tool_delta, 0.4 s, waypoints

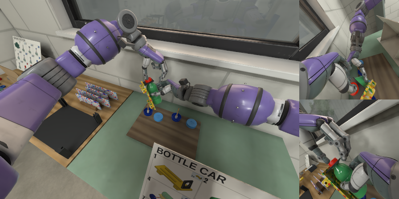R 24 357 416, -86 50 10, 13 2 99, 42, tips 21 18 124, 20 76 125, 4 75 125, -13 72 122. L 20 278 420, 0 100 -4, -100 1 7, 47, tips 17 -15 125, 24 -76 125, 7 -76 125, -10 -40 66. Base. Camera 566, 0 71 71, 100 0 0

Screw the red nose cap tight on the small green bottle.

R502499500500500500485t496542484i500476494m501487496r500494499 L499514475497501490524t497511500i500486500m500485500r500500500 B500500500
